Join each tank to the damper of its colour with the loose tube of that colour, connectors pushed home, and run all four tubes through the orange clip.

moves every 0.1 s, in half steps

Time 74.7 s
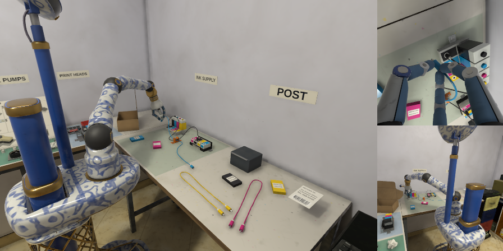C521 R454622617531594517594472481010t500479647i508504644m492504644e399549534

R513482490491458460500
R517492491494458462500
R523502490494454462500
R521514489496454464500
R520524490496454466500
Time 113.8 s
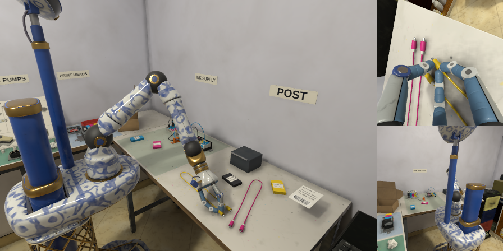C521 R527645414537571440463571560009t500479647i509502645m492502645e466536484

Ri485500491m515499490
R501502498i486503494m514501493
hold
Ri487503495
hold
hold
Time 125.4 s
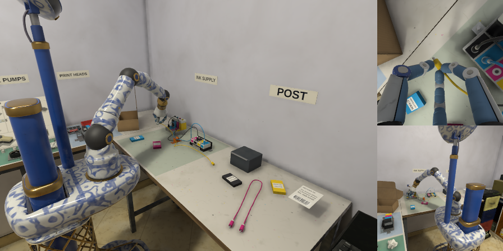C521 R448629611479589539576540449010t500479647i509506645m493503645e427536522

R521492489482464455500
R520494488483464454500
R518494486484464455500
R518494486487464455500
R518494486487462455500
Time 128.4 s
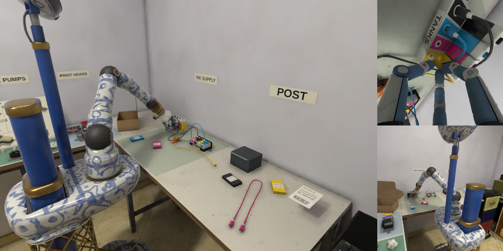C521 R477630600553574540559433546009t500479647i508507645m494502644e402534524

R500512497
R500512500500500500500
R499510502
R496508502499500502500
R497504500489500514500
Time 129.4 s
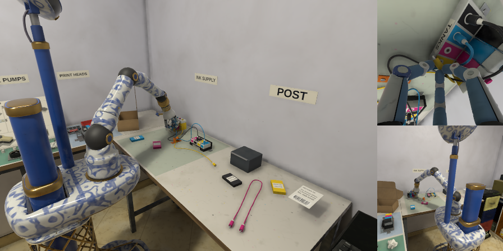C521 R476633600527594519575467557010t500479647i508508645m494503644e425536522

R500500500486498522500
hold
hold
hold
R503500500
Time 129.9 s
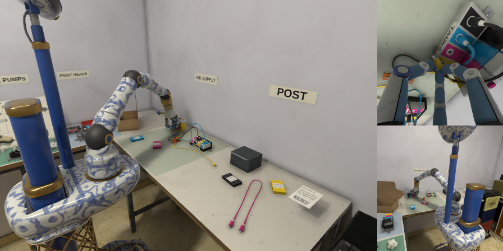C521 R476633599521597516577474559010t500479647i508508645m494503644e430539523

hold
hold
R502500501
R505504504
R506508502
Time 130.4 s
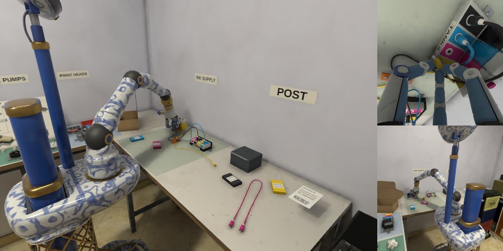C521 R477634600521597516577474559010t500479647i508508645m494503644e431540523

R503512500
R500512500
R502512501
R502508501
hold
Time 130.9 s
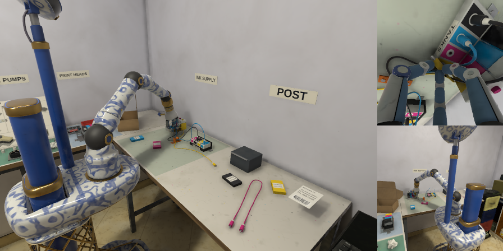C521 R477636600521597516577474559010t500479647i507508645m494503644e431541524

hold
R502506504t500500499
R502508507
R501512506t500500499
R502516504i487496493
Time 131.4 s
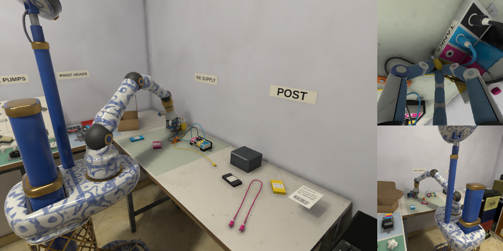C521 R477637600520597516577474559009t500479646i507509644m494502644e431542525

R502518504t500500501
R502512501t500500502
R500508500t500501502i492495496
Ri493495496m512502494
Rt500500499m512503495
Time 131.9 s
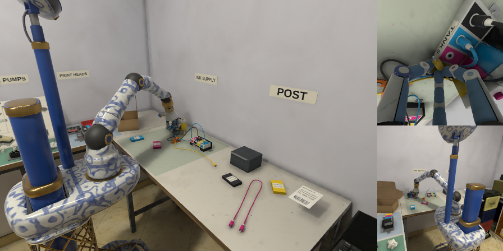C521 R477638601521596516577474559008t500479648i504509643m494501643e432543525

Rt500500498i494495497
Rt500500497
Rt500500499
R500510503t500500501
R502512504
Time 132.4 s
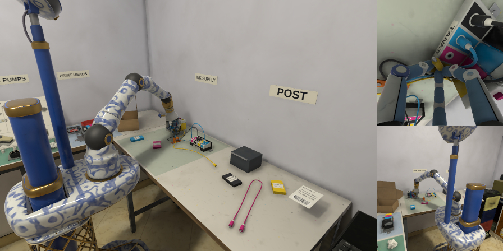C521 R478639601521596516577474559009t500479646i504509643m494501643e432543525

R502518504
R502522504t500501500
R500522503t500503499
hold
hold
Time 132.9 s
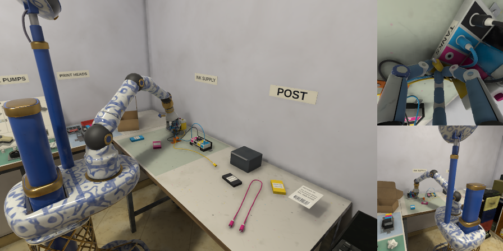C521 R478639601521596516577473559009t500478647i504509642m494501643e432543526

hold
R501522506
R502524507
R504530508
R504534508t500502500
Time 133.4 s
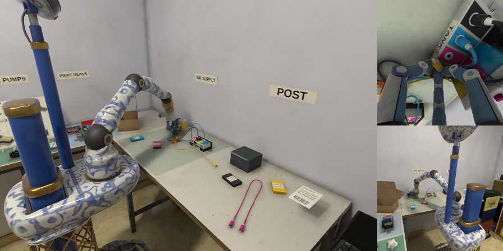C521 R478639601521596516577473559009t500477647i503508642m494499642e432544526

Rt500504499
R501534508t500506498m510503498
Rt500509497
Rt500511496
Rt500513495
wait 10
R502530507
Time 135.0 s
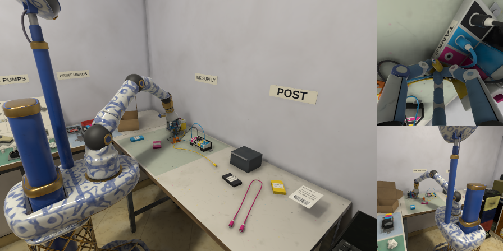C521 R478639601521596516576473559009t500478647i503509642m493500642e432544526

R503518505
R502504504
R503488502
R503472500t500501499i494495497
R499462494t500496501i489495493
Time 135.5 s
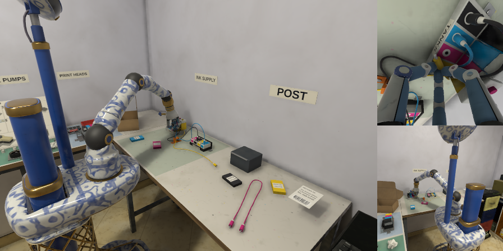C521 R478635601521597516577474559006t500483645i504509643m494500644e432542525

R493462492t500491503i488495492
R491468493t500495502m508502497
R492476494t500499501
R495486496t500502500i489494493m508502498
hold
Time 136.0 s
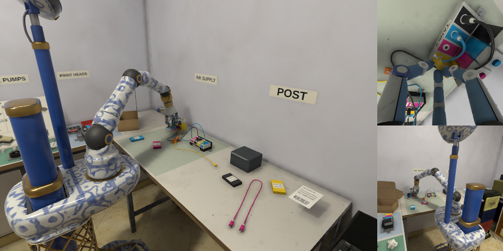C521 R476628600521597516577474559009t500478647i503509643m494500644e430538522

hold
hold
R482500496498510506500
R461502495497522510500
R442504496495530513500
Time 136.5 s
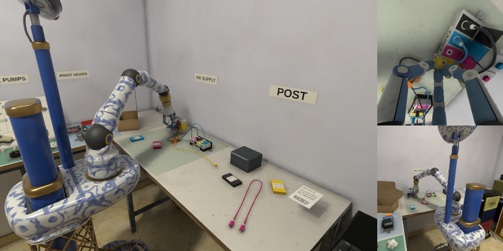C521 R471629599517598512584479550008t500479647i503509643m494499644e428537523

R433506498495534516500
R430512509494536518500
R432518518494536518500
R435520525494536518500
R436522526494538518500
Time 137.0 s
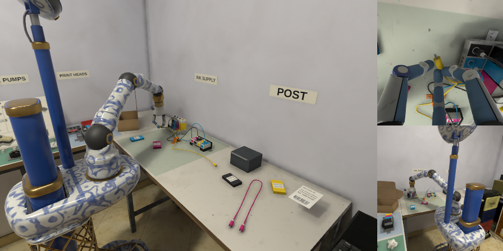C521 R452633603504600503598495520008t500479647i503509643m494499644e423542528

R438526528494538518500
R442532528496534518500
R453536524497524513500
R465538519498514509500
R480536512
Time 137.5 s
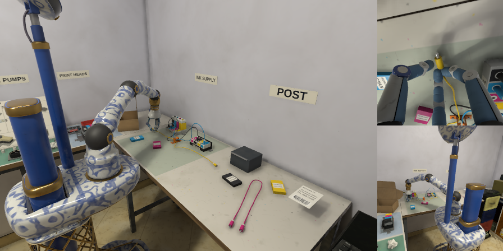C521 R439642610493600500600507497008t500479647i503509643m495499644e421554535

R492530507
R499516502
hold
hold
hold
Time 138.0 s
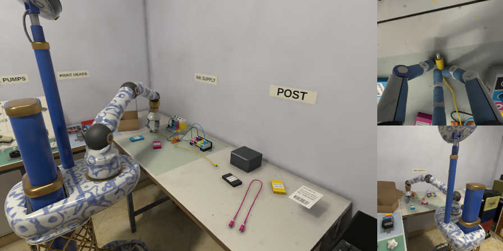C521 R439645610493600500600507497008t500479647i502510643m495498644e421556536

hold
hold
Ri494496496m504502499
Ri511506500m487507502
Ri510506499m489506501
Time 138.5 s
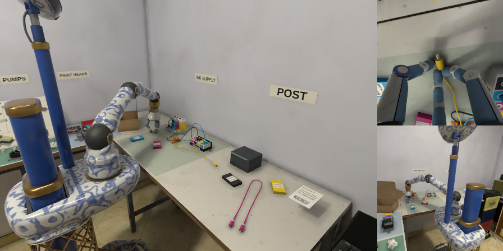C521 R439645610493600500600507497013t500479647i505511642m490501644e421556536

Ri510505499m490506500
Ri508505501m491505502
Rt500501499i503502502m497502502
Rt500501498i500500502m500500502
Rt500500499i498499501m501500503
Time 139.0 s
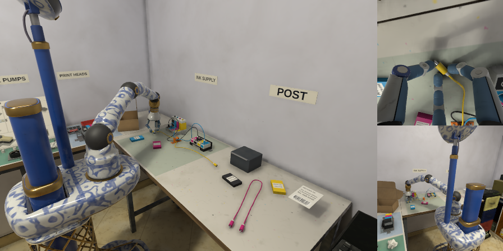C521 R439645610493600500600507497023t500480646i514516644m484505646e421556536

Rt500499500m501500503
Rt500499501m501500503
Ri499499500m499501503
Rm498502502
Rm497503500
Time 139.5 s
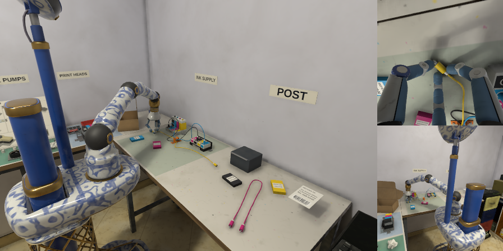C521 R439644610493600500600507497022t500479646i512515644m485504648e421556536

Rm496504499
Rm495505498
Rm495505498
R500484500502502501500t500501500i499499500
R500462500502504504500m498502502
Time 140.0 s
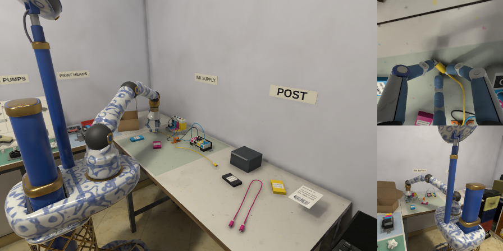C521 R439642610492600501600508496025t500479646i512515644m480509645e421555536

R502460497504512518500i500499500m502499502
R507476495506518528500i502497501m504499501
R507492498505512519500t500499500i503496502m505499500
R503498500502504507500i502496502
Ri501497501m502500500
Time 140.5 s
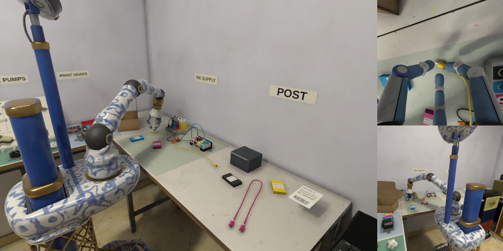C521 R439638610479598505597521488022t500479646i514511646m484508646e427552533

Rm501501500
hold
R501496498502506507500i500499500
R505494494505514516500
R509492492507518523500
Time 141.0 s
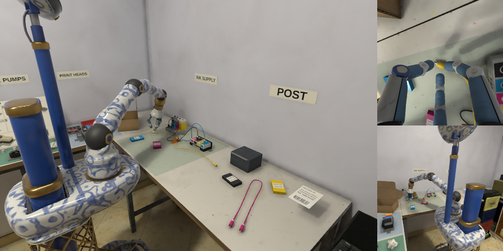C521 R440637609472596509594529482021t500479646i515509646m485509646e429551532

R509494492509520525500
R509496492509524527500
R510500490511532531500
R511504489513538533500
R511506489514540531500
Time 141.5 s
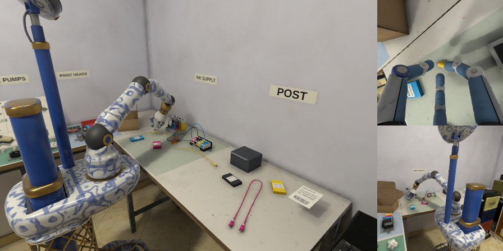C521 R442637607453583530574555462021t500479646i515509646m485509646e440547524

R511506489513540528500
R511506489512538524500
R510506487508532519500
R511508486505524514500
R509506489504516508500
